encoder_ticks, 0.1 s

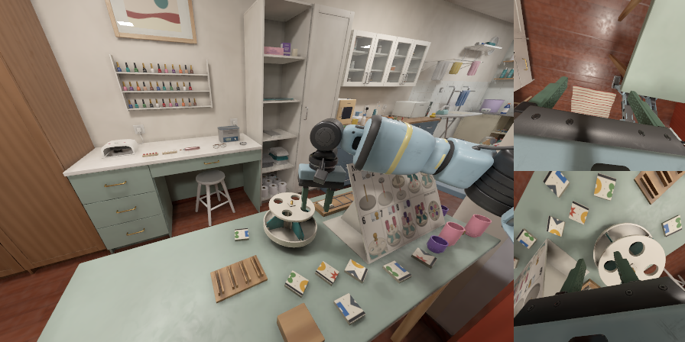R joints 139 56 -99 95 103 -96 69, 525 -340 163, -3 2 -100, 51 86 0, 52. L joints 134 91 -83 127 -77 107 -142, 344 429 169, 1 0 -100, 0 -100 0, 110. Torso joints 361. Base. Camera 215 -34 473, 83 -33 -44, -37 -93 0
3633,2682,916,3124,3219,952,2834,52,3574,3084,1108,3496,1167,3260,431,110,361,0,0,2048

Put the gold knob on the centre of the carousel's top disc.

3638,2790,933,3202,3217,909,2678,52,3575,3084,1109,3496,1167,3260,432,110,361,0,0,2048
